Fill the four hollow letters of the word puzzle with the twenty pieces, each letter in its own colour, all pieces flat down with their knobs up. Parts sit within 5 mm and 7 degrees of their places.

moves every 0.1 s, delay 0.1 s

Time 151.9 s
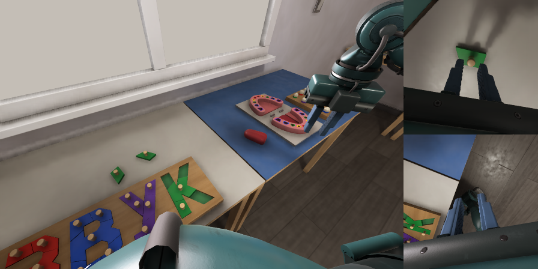C543 R569567322500600500593500464024e624539279 L318613301500600500531500595024e367546246

L500509500
L500513500
L500515500
L500512500
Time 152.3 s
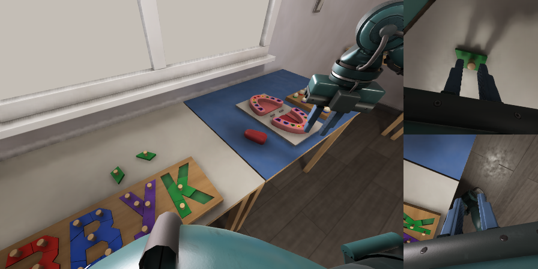C543 R569567322500600500593500464024e624539279 L318616301500600500531500595024e367548247

L500507501
hold
hold
hold
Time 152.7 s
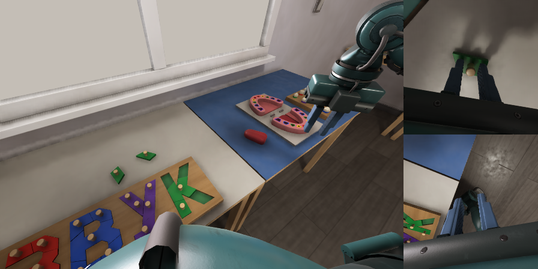C543 R569567322500600500593500464024e624539279 L318620301500600500531500595024e368549248

hold
L500500499501500500476
hold
L500500500500500500500
hold
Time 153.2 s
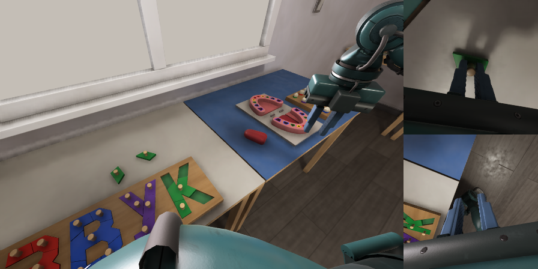C543 R569567322500600500593500464024e624539279 L318620301500600500531500595013e368549247

L500497501
L501485500
L503472500
L514468501500498500500
